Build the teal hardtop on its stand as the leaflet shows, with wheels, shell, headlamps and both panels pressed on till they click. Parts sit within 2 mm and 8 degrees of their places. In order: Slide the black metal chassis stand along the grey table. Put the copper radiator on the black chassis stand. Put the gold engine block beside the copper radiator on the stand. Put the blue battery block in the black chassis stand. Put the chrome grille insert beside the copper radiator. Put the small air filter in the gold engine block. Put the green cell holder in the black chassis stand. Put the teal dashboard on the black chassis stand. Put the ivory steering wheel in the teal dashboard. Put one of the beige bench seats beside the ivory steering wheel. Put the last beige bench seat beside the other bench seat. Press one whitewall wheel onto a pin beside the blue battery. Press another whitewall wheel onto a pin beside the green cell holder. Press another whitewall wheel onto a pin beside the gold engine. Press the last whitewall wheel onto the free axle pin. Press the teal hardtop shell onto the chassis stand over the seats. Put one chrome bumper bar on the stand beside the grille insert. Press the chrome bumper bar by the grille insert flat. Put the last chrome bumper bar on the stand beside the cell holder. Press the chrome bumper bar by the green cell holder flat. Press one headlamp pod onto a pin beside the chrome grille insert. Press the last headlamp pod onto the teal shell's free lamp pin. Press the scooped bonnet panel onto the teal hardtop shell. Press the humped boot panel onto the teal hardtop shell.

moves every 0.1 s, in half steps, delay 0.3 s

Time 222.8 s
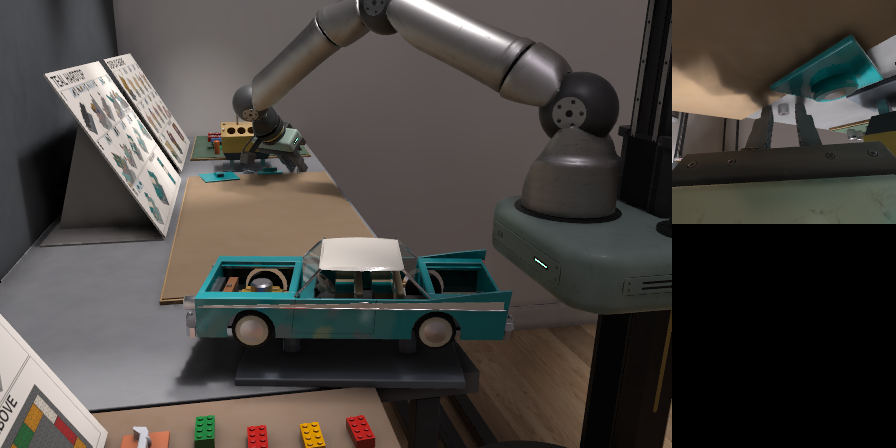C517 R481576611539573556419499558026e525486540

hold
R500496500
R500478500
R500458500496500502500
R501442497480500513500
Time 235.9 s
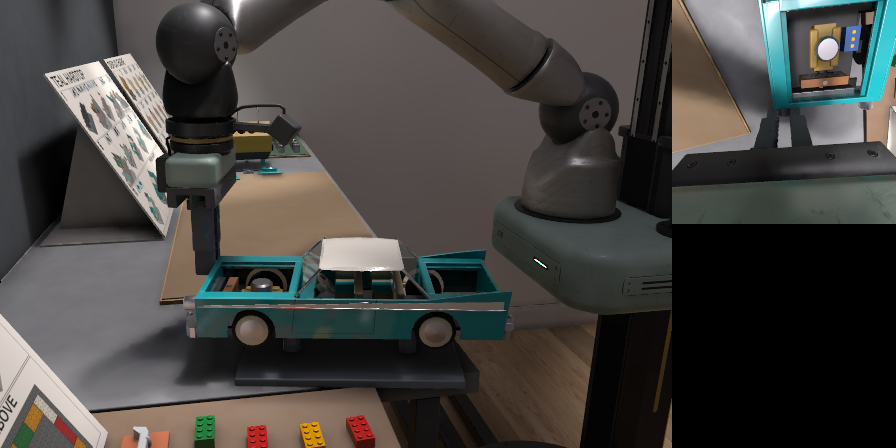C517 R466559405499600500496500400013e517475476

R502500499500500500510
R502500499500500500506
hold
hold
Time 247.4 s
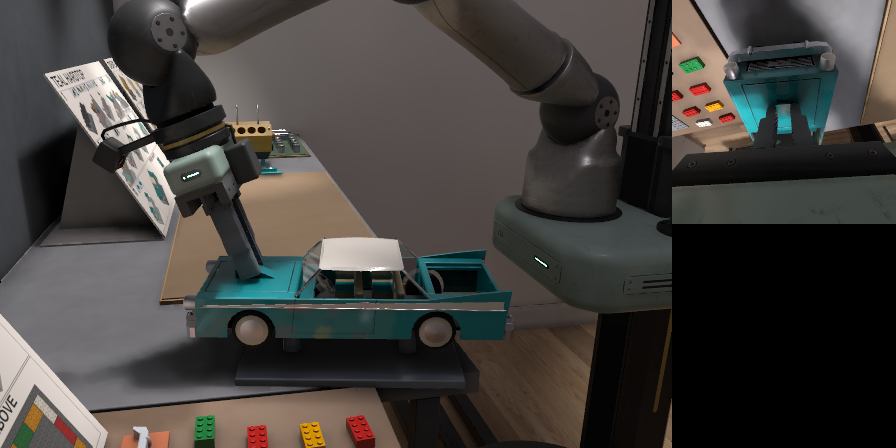C517 R480555393534594499503500600015e524477453

R500502500
hold
hold
R500502500500500500533
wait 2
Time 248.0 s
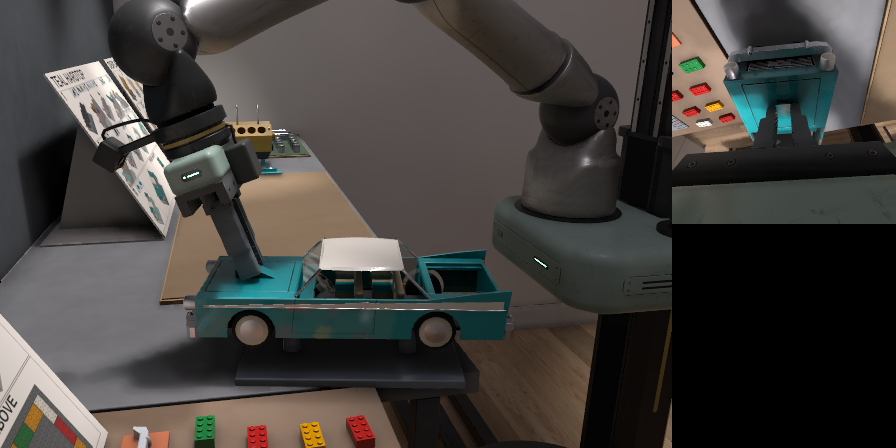C517 R480555393534594499503500600015e524476453

hold
R500490500
R499470503
R499458522499494503500
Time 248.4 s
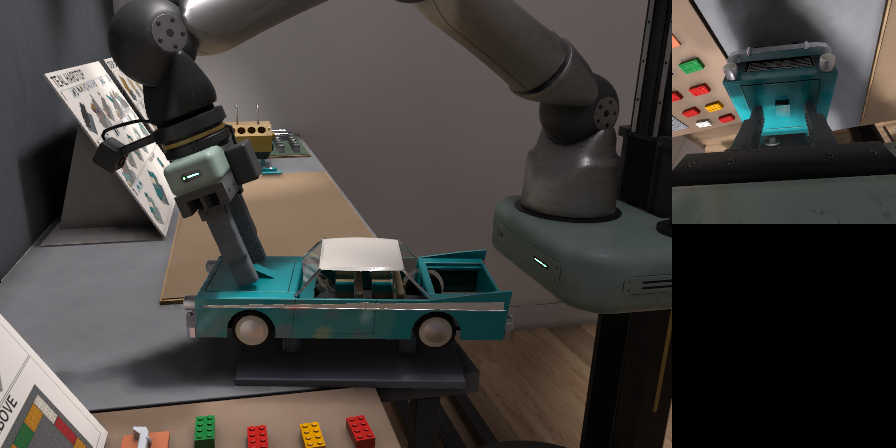C517 R480555393534594499503500600048e524476453

R497460552497484503500
R492470582496478506500
R488486608494472507500
R489498623494468507500
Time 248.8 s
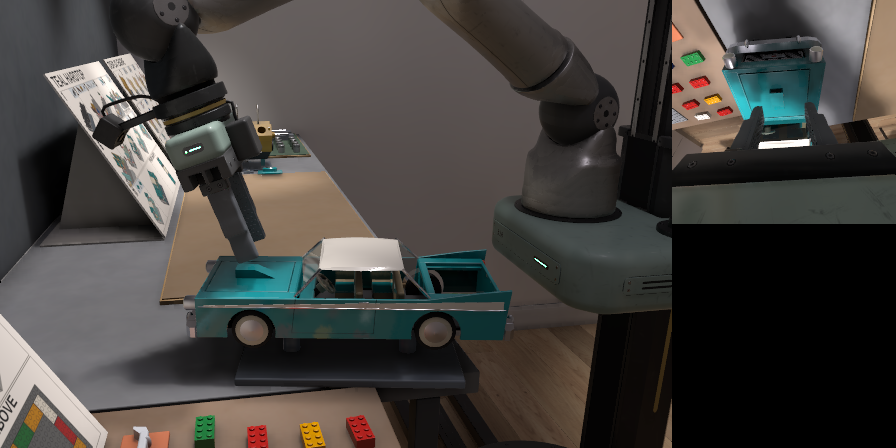C517 R479547399533594500497501600048e526471457

R487506626496468506500
R489510625496468506500
R489512625496468506500e517470569
R489512625498468505500
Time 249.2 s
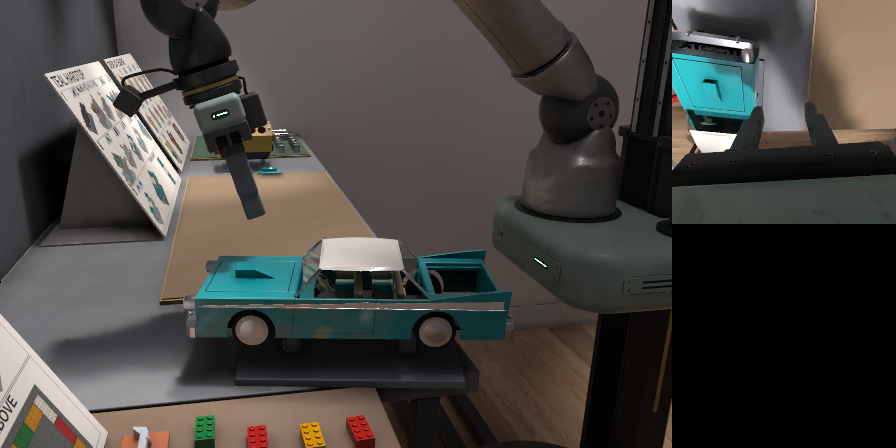C517 R477546425527596503475504597048e531459472

R489512625498468505500
R489510625498466505500
R489512625499466507500
R487512626501468506500
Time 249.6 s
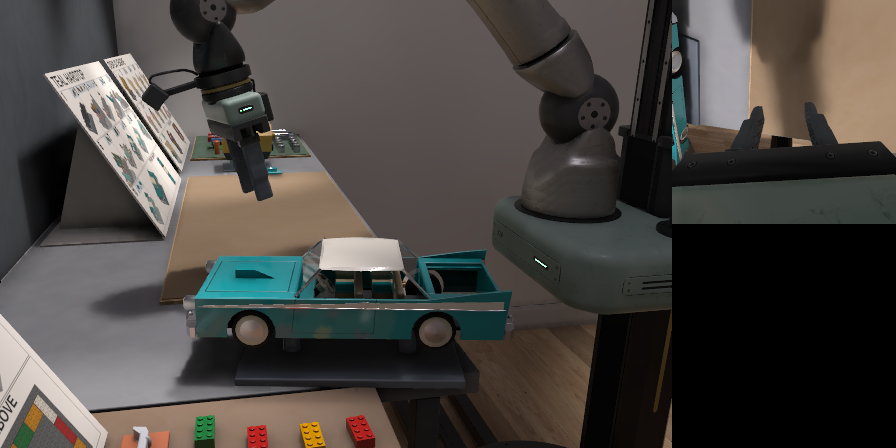C517 R475549452522597506451505587048e535453486

R489512625500468504500
R489512623500468504500
R489512625500466504500
R489512625502466504500
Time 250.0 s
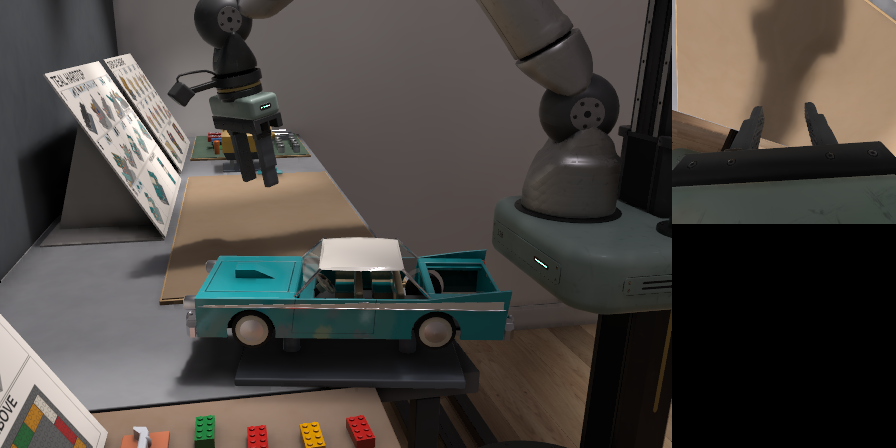C517 R472552484515598510428504570048e539450497

R489512625502468504500e510504552
R487512624502468504500e509508555
R487512626503468503500e507510551
R489512623503466503500e507510551
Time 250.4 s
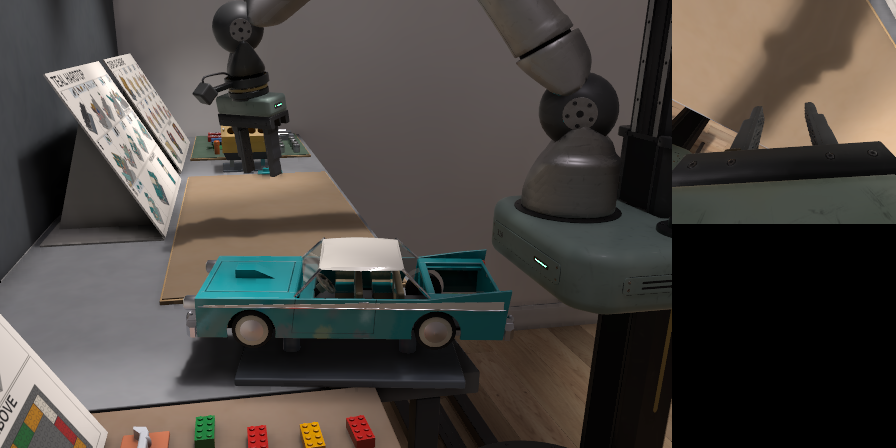C517 R470554508509599513415501552048e542450509

R489512625503466503500
R489512625503468503500
R489512623506468504500
R489512625506466504500
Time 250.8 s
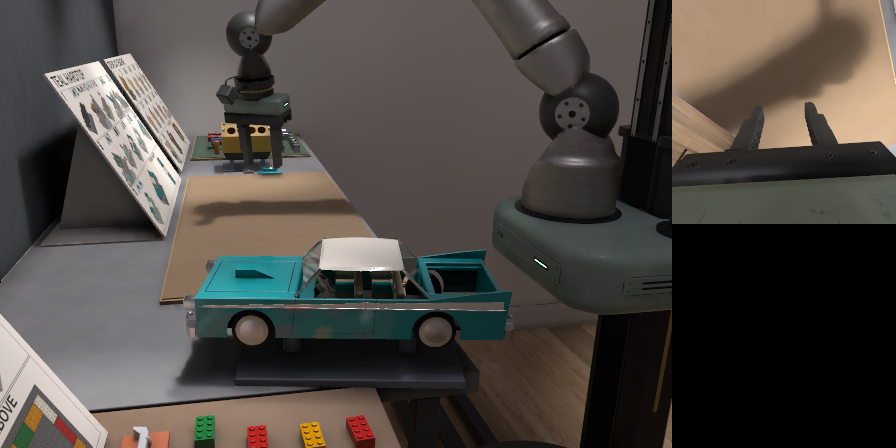C517 R468557536504599517404499529048e543453520

R489512625505466502500
R489512625505468502500
R489512623507468501500
R489514623507468501500
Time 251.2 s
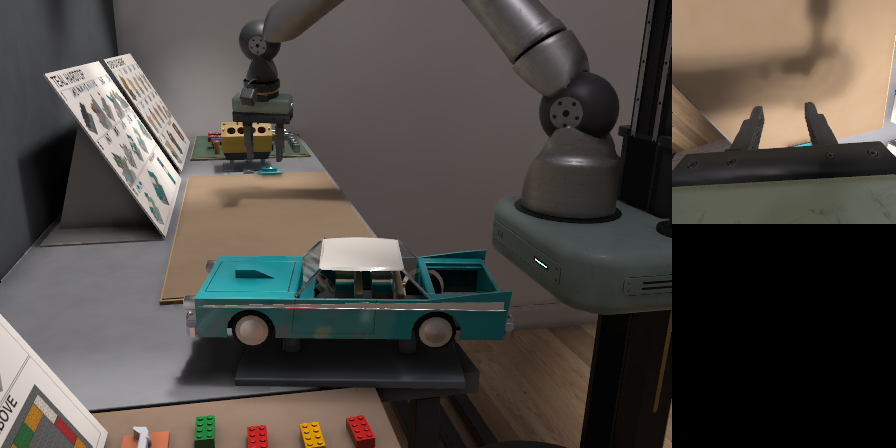C517 R466560564497598520400496503048e544458533

R489516619507470501500
R491516604507472501500
R492514582507476501500
R494516562505484502500
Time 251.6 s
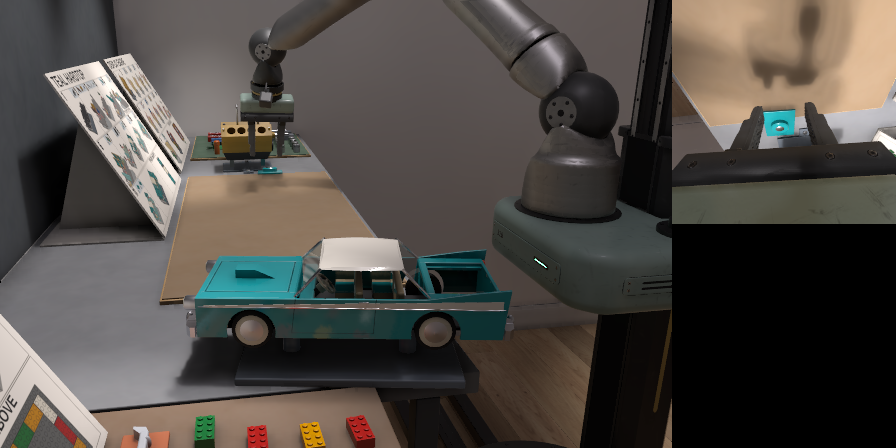C517 R463563591491597523402496479048e544468546

R495520544504488500500
R496516526
R498506510
hold
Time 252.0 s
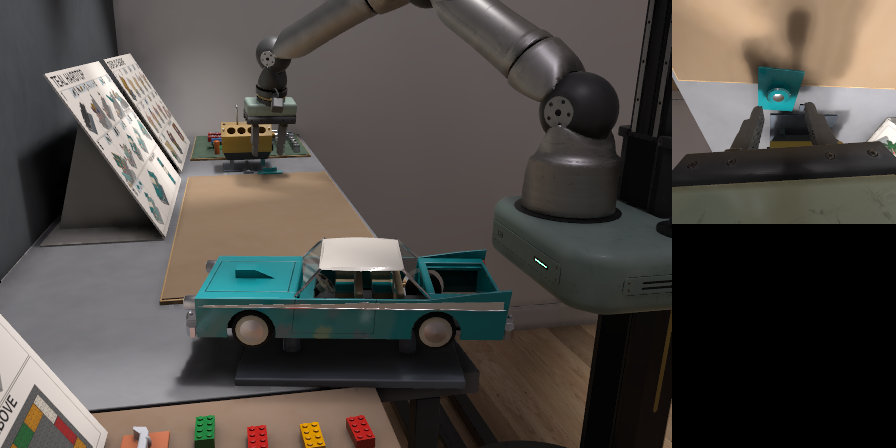C517 R462567606488596525406497465048e544476553

R500500500
R500500500500498500500
hold
hold
R504504498
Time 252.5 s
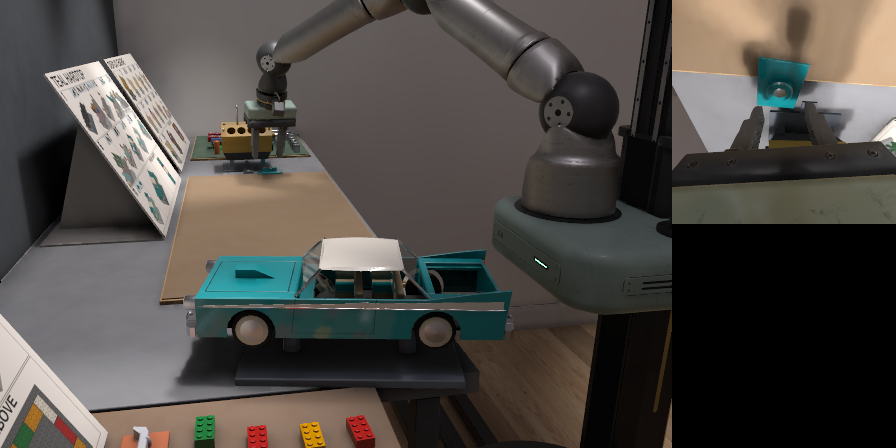C517 R462568607488596526407497464048e544477554

R507508497501502502500
R505512498e507500506
R502518499
R500524500
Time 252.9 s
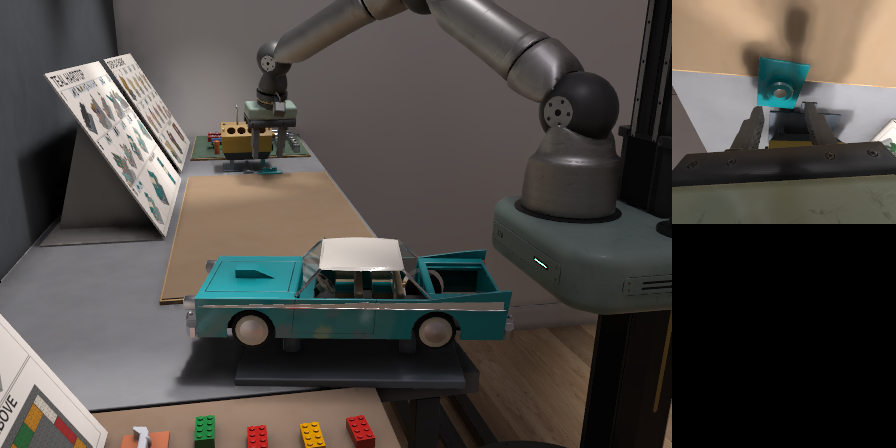C517 R463568607487596526407497464048e544476554

R500522500
R500518500
R500514500
hold
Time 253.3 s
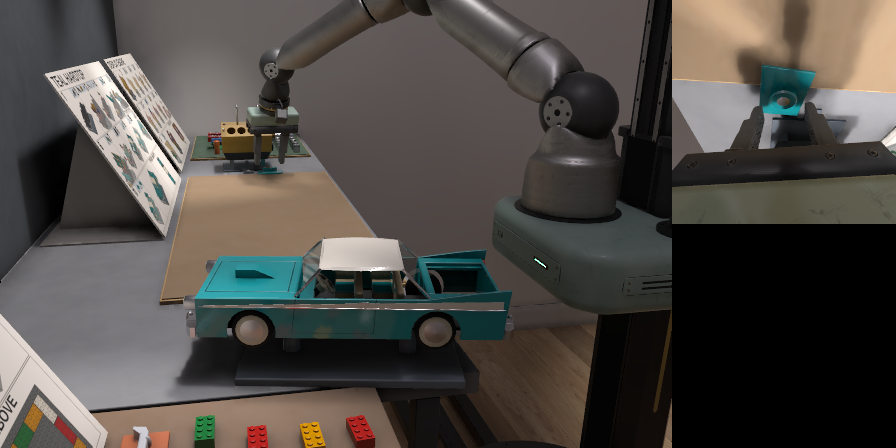C517 R463572607487596526407497465048e544478555

hold
hold
R500500500500500500460
R500500500500500500460
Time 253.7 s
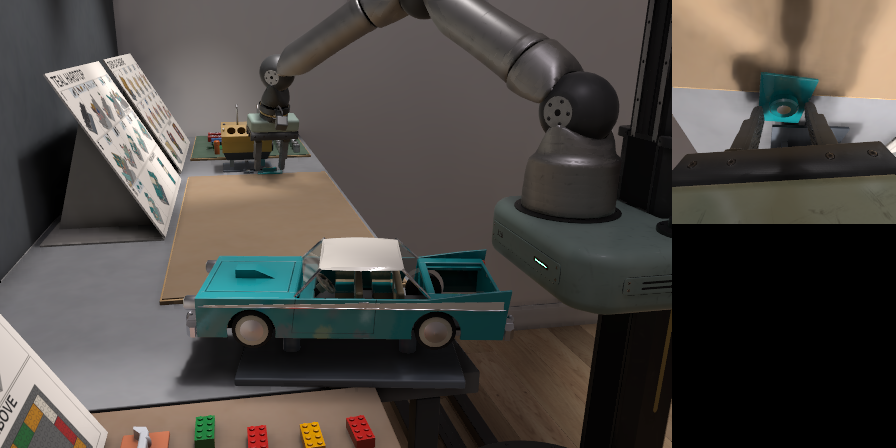C517 R463575607487596526407497465048e544479555

R500500500500500500467
hold
R500490496
R502472490498504501500
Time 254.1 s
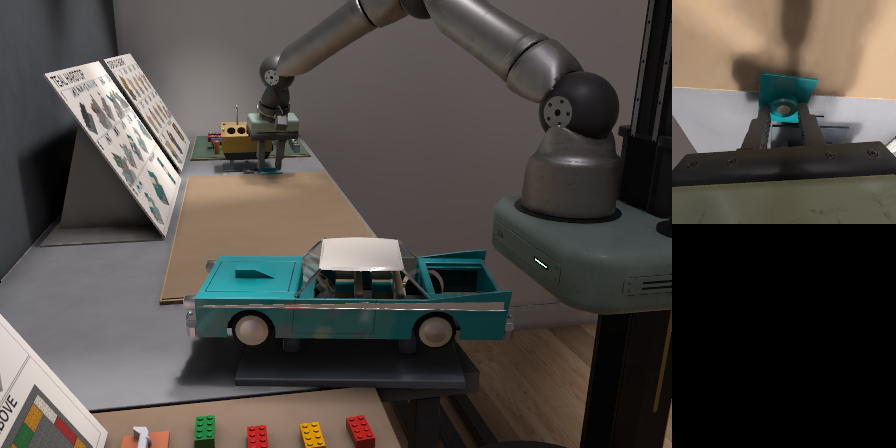C517 R463575607487596526407497465032e544479555

R510462469495512502500
R520466441491524504500
R528472414489536505500
R534476393485546505500
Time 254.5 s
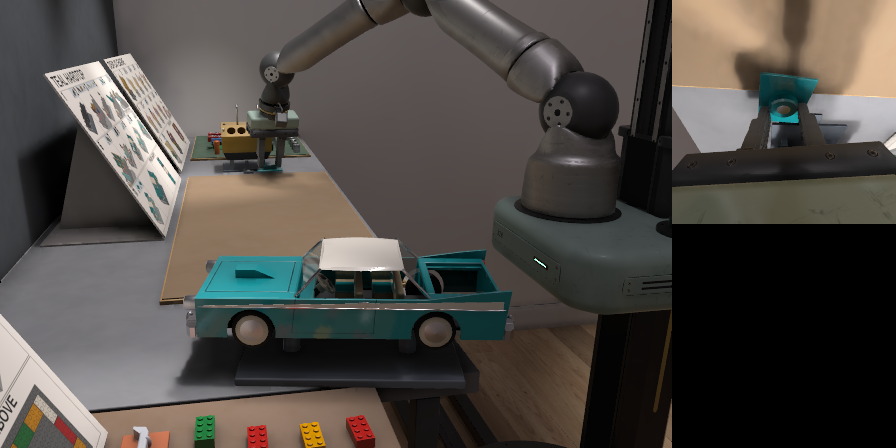C517 R464571605487596525406496467032e546475553

R538478383485550505500
R539480380484550503500
R540480378484552503500
R541480379484552503500
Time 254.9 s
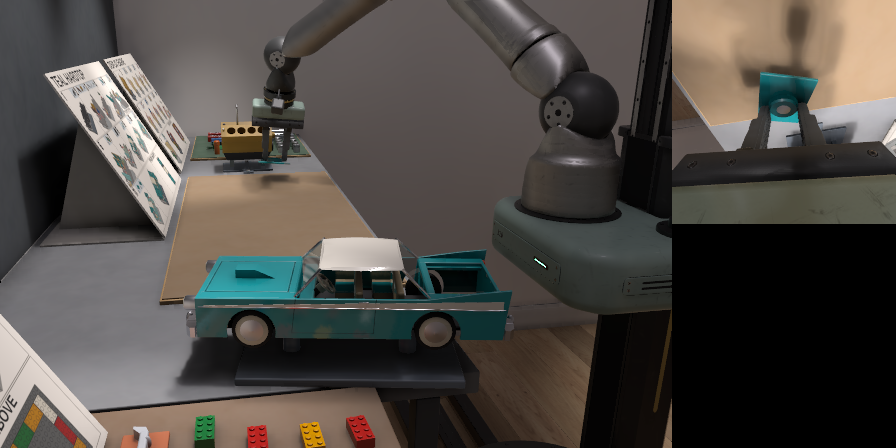C517 R470565585489597520401490497032e549460542

R540480378485550500500
R538482378485552500500
R538480378485552500500
R540480378486552498500
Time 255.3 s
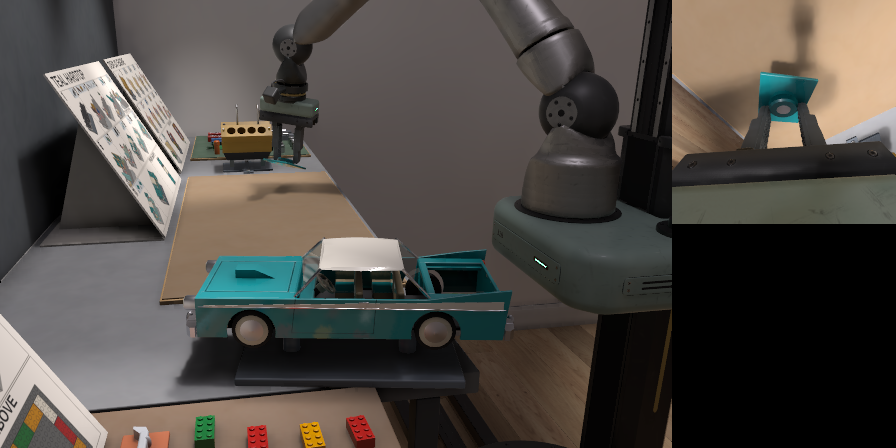C517 R480560555493599511409489540032e554449527

R540482378487552495500
R539482376487552495500
R537480376487552495500
R538480378487552495500
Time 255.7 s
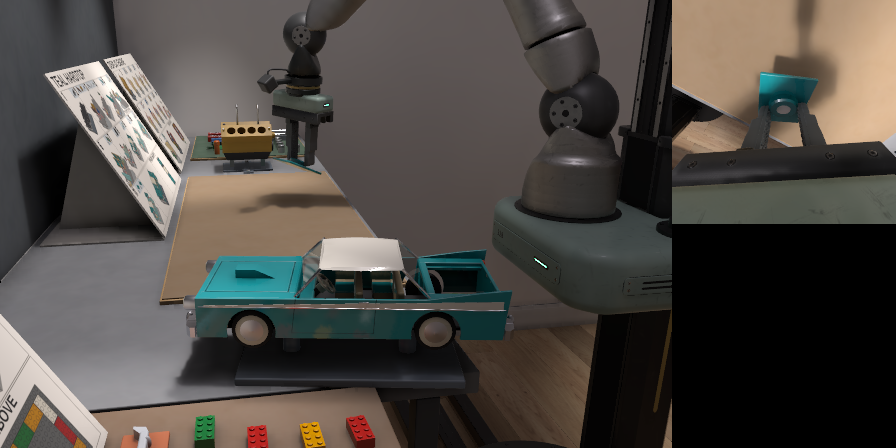C517 R487556531496600504429494570032e560441513

R540480378489552494500
R539480376490552491500
R537480376489552490500
R538480378489552490500
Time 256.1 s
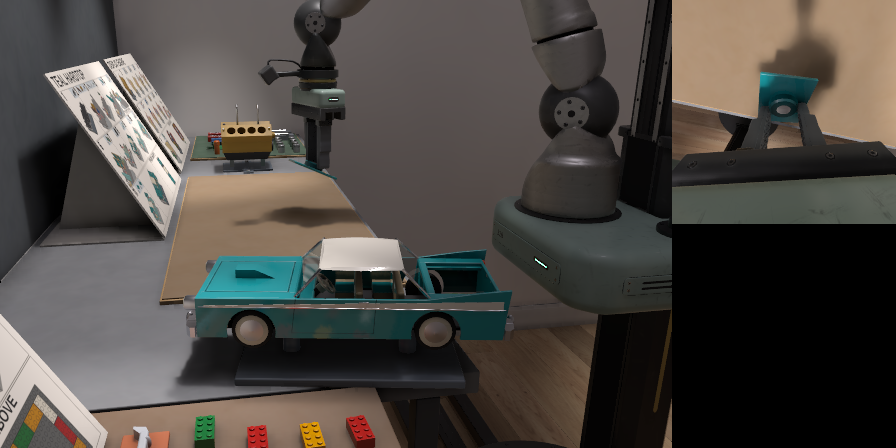C517 R496552504500600496462503592032e568436502

R540480378489550490500
R537480376491550489500
R537480376492552486500
R539480376492552486500
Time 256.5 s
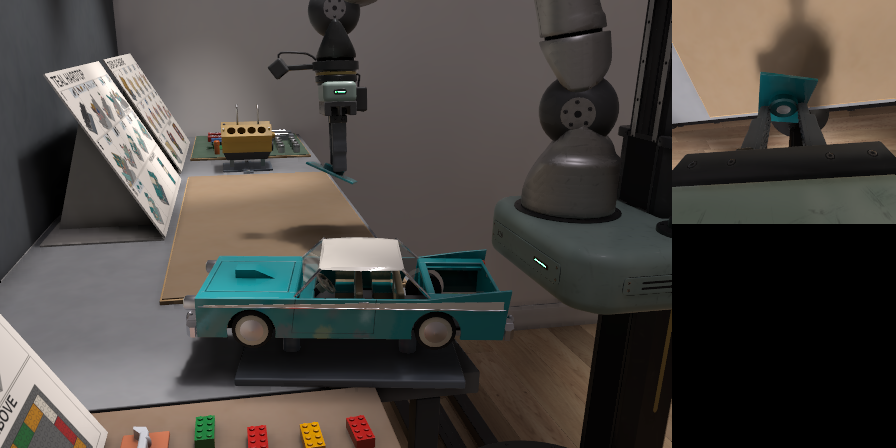C517 R505547477503599488501512599032e574434494

R537480376492550486500
R537480376491550484500
R538480378493550484500
R539480376493550484500e486504489
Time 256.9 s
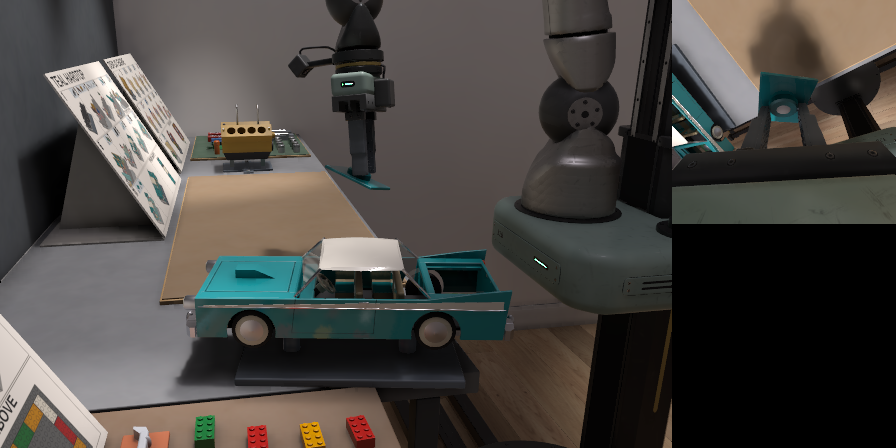C517 R514543447507598480545515588032e577433489

R539482376494550481500
R536484379494550481500
R538494378494548481500
R536508384494546481500
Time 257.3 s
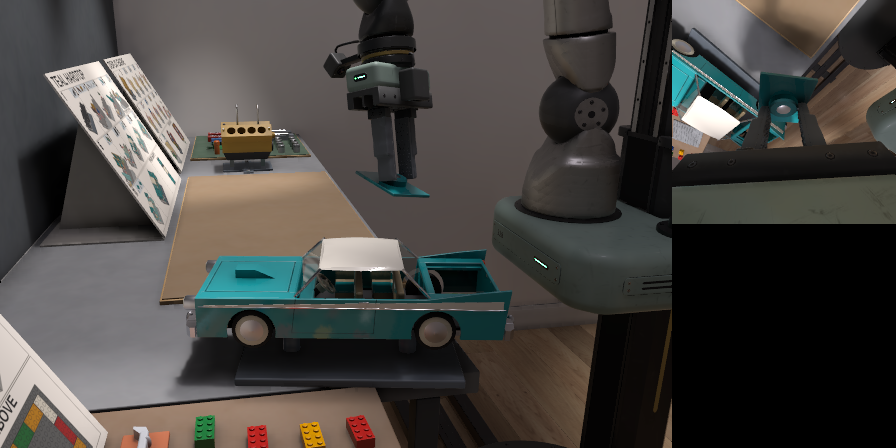C517 R522539423510596473573511567032e575434485

R528526405496540480500
R519544435495532485500
R510550463498524490500
R505544482498512495500
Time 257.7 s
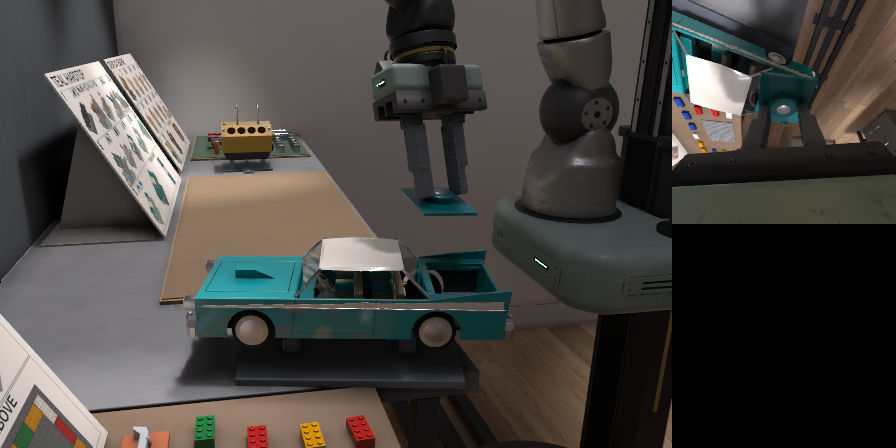C517 R530539397513593466593500537032e566437478

R502530495499504498500
R498512501
R498502501
hold
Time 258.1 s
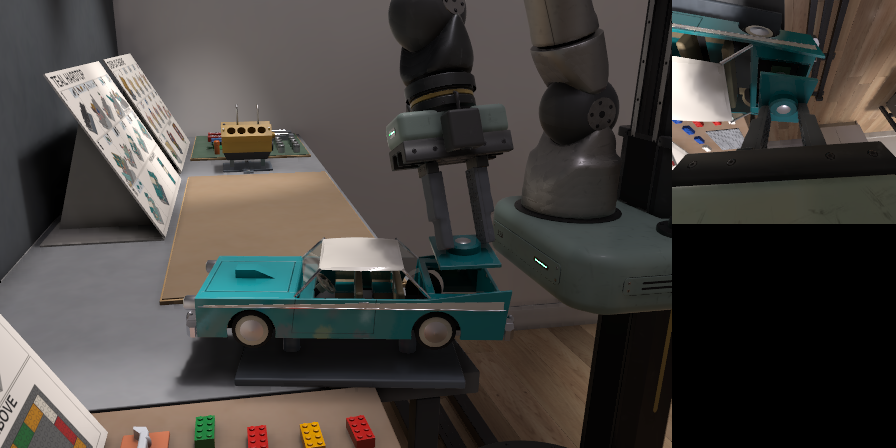C517 R532549390515591462597494523032e559440474

hold
R499508498
R497516499
R498516501
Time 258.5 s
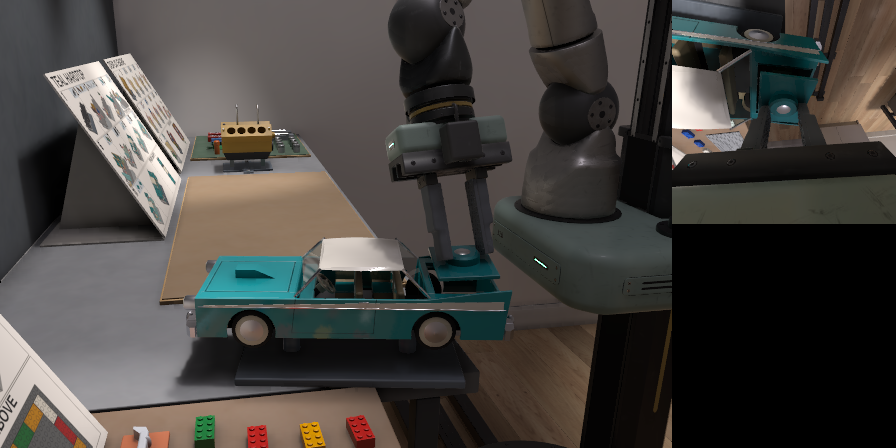C517 R532550390515592462597494523032e559440474

R498512501
R497508497
R496504495498500501500
R497504497495500504500
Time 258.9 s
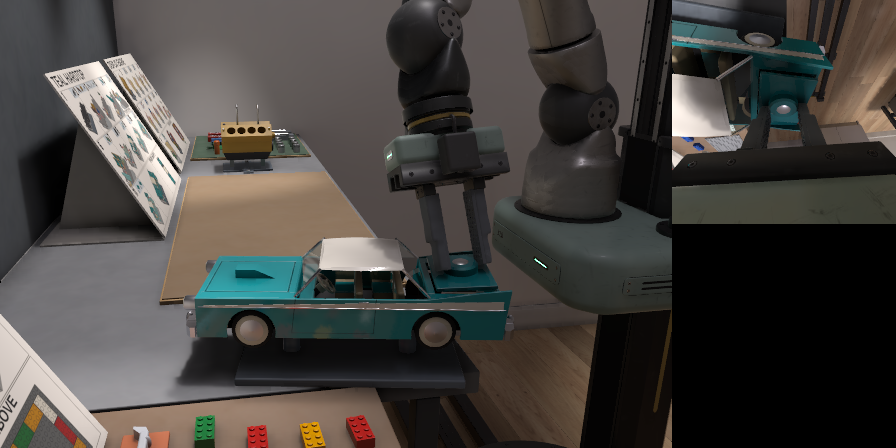C517 R532553390515591462597494523032e557441473

R497506499495500509500
R497510499497502508500
R497514499498502505500
R498518501499500503500
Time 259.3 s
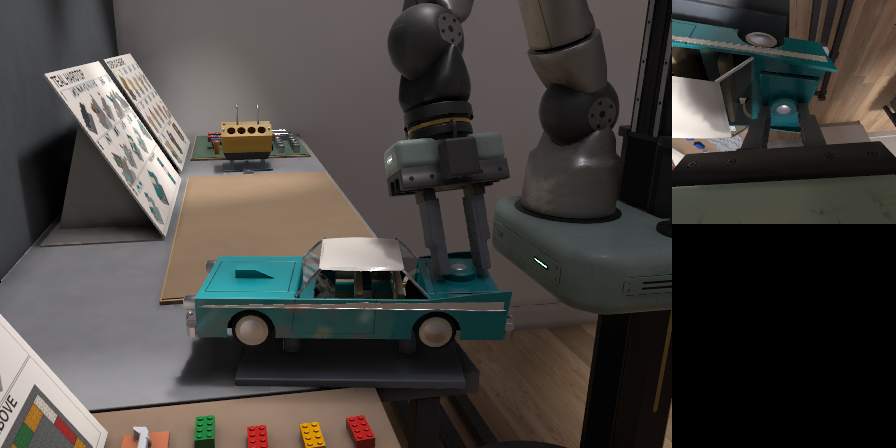C517 R531554390512591460597497523032e557441473

R498520501
R497520499500500500500
hold
R497512499
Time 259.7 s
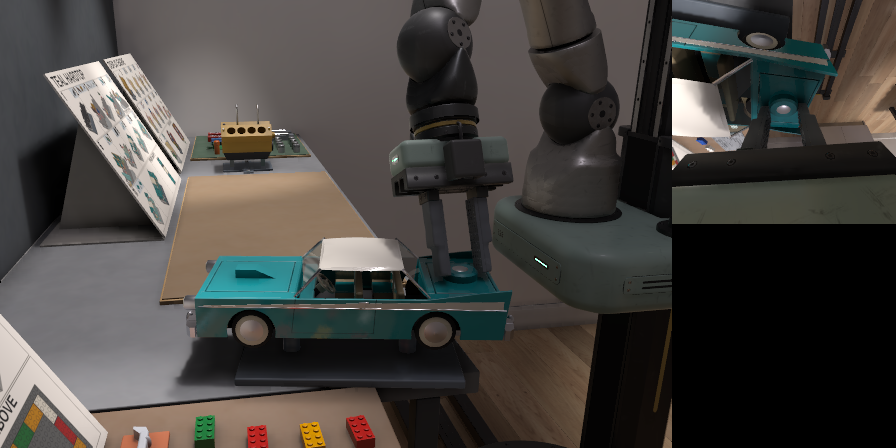C517 R532554390510590458597500523032e557441474

R498504501
hold
hold
R500500500500500500500
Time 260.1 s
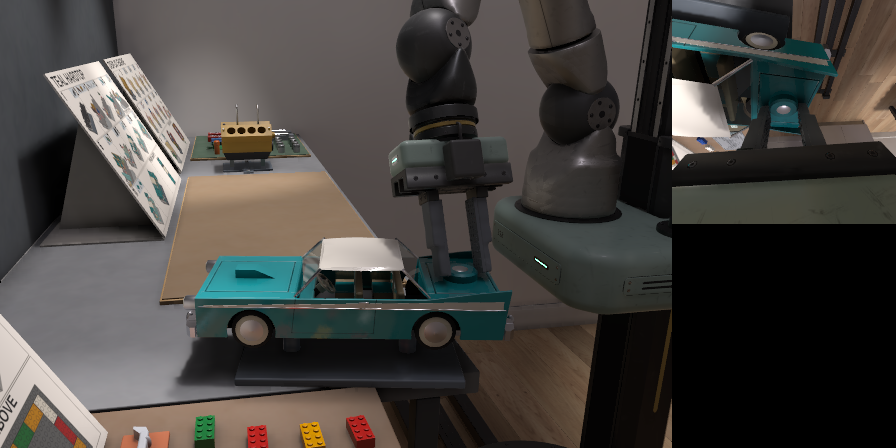C517 R532554390510590458597500523032e557441474

hold
hold
hold
R500500500500500500510
R500500500500500500506
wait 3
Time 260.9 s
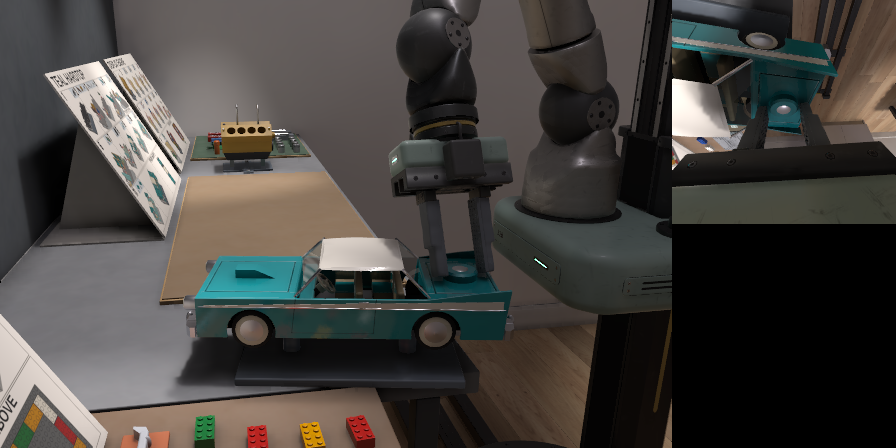C517 R532554390510590458597500523040e557441474

R498486501
R498468501503500501500
R509452500
R521440504500500500500
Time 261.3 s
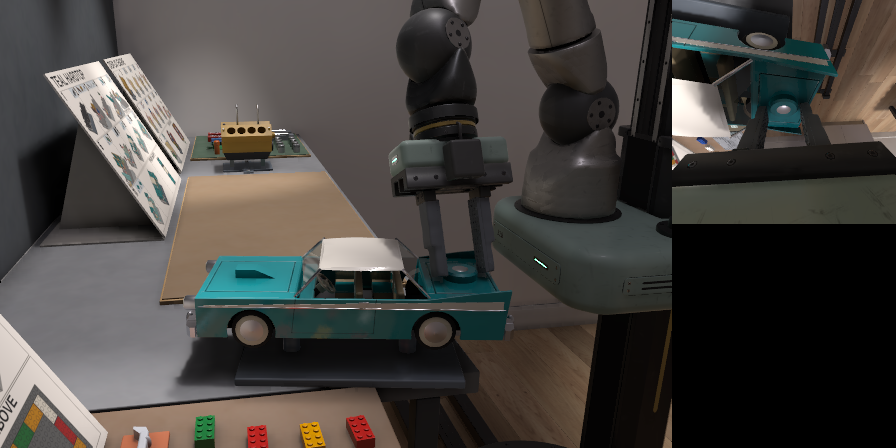C517 R531553390510590458597500523038e558440474

R538422507
R557410510
R568410511
R568412511
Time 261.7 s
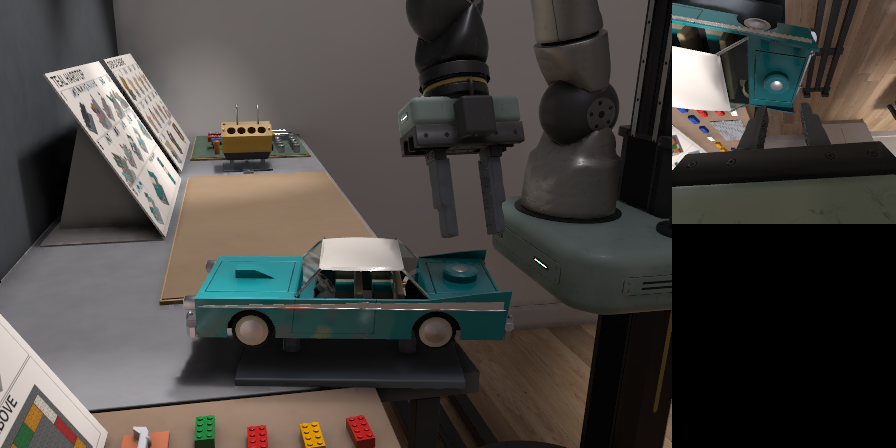C517 R538537391509591459597500523038e571435478

R561424510
R554440509
R544458507
R536472506
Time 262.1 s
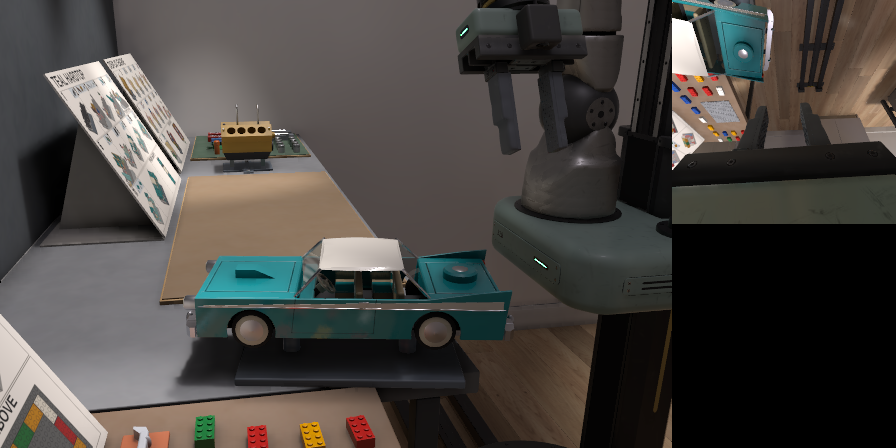C517 R551520393509591459597501522038e595431484

R521486504
hold
hold
hold
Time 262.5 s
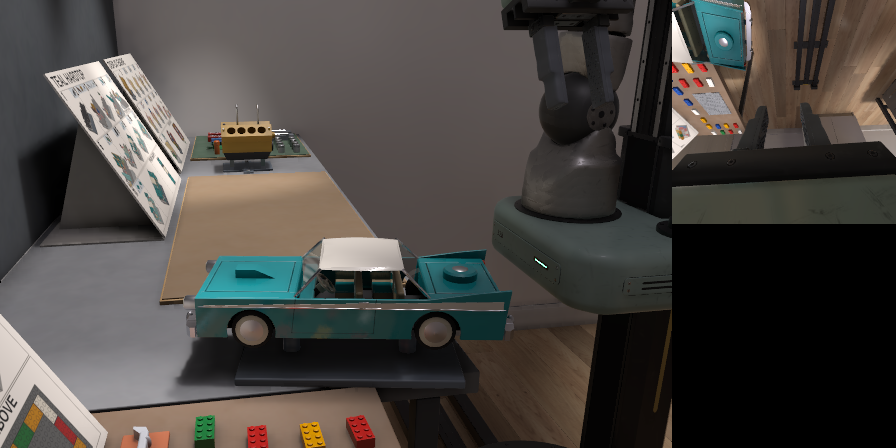C517 R559513394509591459597500523038e605432487

hold
hold
hold
hold
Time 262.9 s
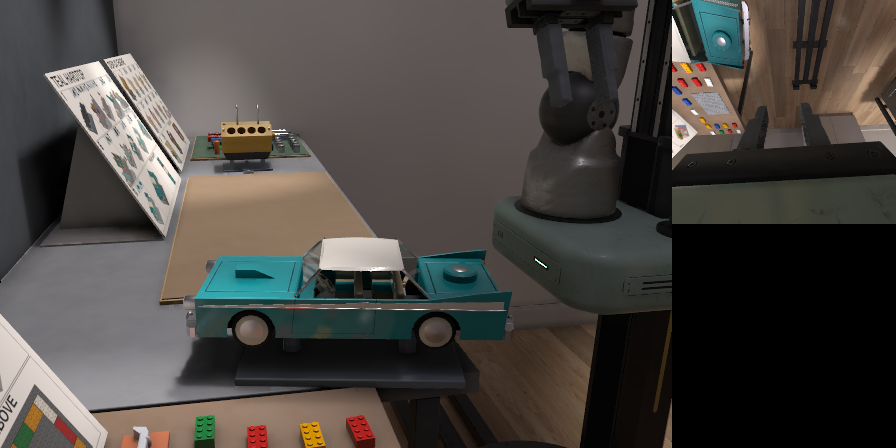C517 R559513394510591459597500523038e605432487

hold
hold
hold
hold
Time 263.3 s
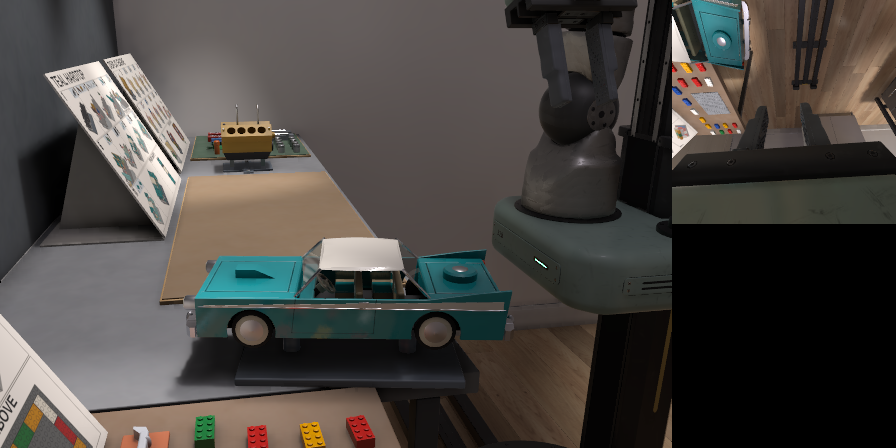C517 R559513394510591459597500523038e604431487

hold
hold
hold
hold
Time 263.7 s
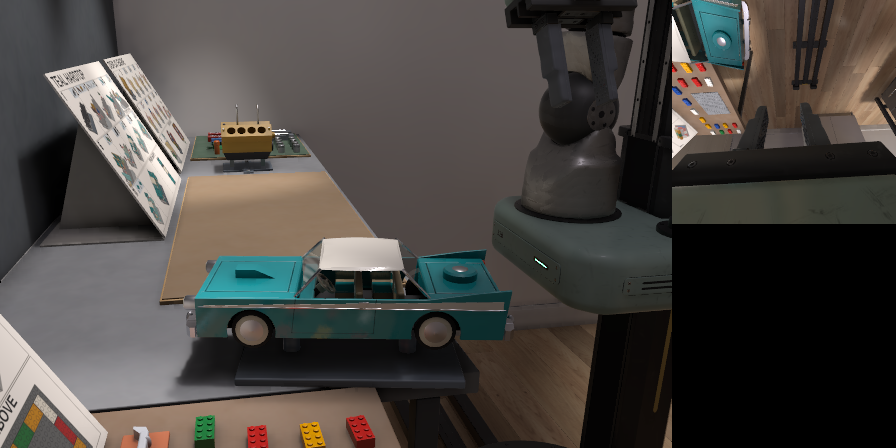C517 R558513394510591459597500523038e604431487

done
